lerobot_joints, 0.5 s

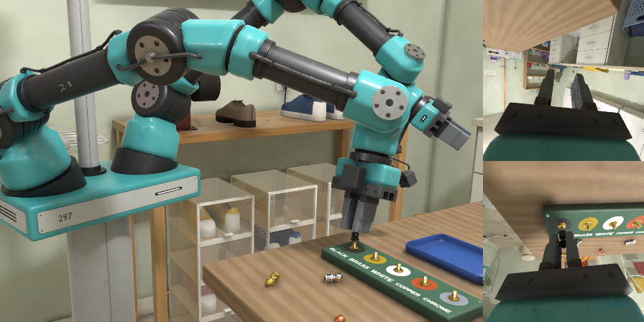R joints -19 73 45 144 -79 -52, 742 57 61, -1 -31 -95, 100 -10 2, 12. L joints 12 38 88 54 -16 -71, 760 455 158, 81 24 -54, -26 97 4, 31. Camera 1116 -614 335, -67 71 -22, 72 69 0
{"right_j1.pos": -19.4, "right_j2.pos": 73.5, "right_j3.pos": 44.6, "right_j4.pos": 144.0, "right_j5.pos": -79.2, "right_j6.pos": -52.3, "right_grip.pos": 13, "left_j1.pos": 12.4, "left_j2.pos": 37.8, "left_j3.pos": 87.6, "left_j4.pos": 54.4, "left_j5.pos": -15.9, "left_j6.pos": -71.2, "left_grip.pos": 33}

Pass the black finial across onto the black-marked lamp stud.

{"right_j1.pos": -19.3, "right_j2.pos": 73.8, "right_j3.pos": 44.7, "right_j4.pos": 144.0, "right_j5.pos": -78.8, "right_j6.pos": -52.2, "right_grip.pos": 8, "left_j1.pos": 12.4, "left_j2.pos": 37.8, "left_j3.pos": 87.6, "left_j4.pos": 54.4, "left_j5.pos": -15.9, "left_j6.pos": -71.2, "left_grip.pos": 33}
